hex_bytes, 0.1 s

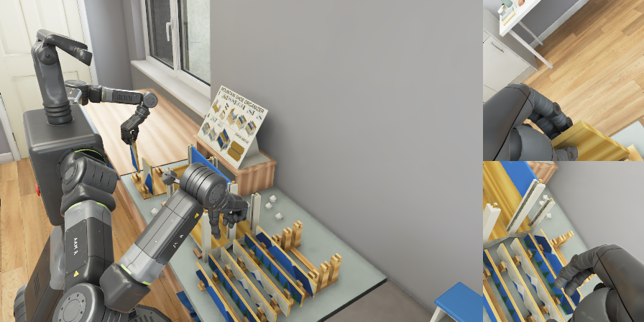R -24 557 649, 0 100 1, 47 -1 88, 36, tips 15 22 124, 24 72 126, 6 72 125, -10 40 66, -21 39 59. L -496 717 1436, 0 100 0, 85 0 53, 3, tips 15 -36 124, 24 -54 125, 5 -54 125, -10 -40 62, -19 -35 58. Base. Camera 1719, 2 49 87, 100 -4 0

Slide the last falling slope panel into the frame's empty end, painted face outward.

800800800800800800A068008008008008008008008008008008008008008008007E580A7647FC8017EDFFF800800800800800800800800800800800800800800800800800800
